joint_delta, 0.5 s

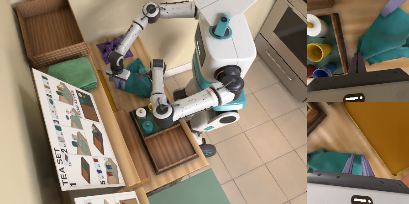R joints 90 2 -113 57 103 -71 -10, 548 -20 13, 0 0 -100, 89 -45 0, 27. L joints 83 22 -100 114 -105 83 -66, 363 48 26, 7 3 -100, 35 -94 0, 2. Torso joints 288. Base. Camera 435 778 1230, -5 -49 -87, -100 6 3

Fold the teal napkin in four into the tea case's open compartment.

R497497498504498501508487 L500500500499501500499501 B500500500
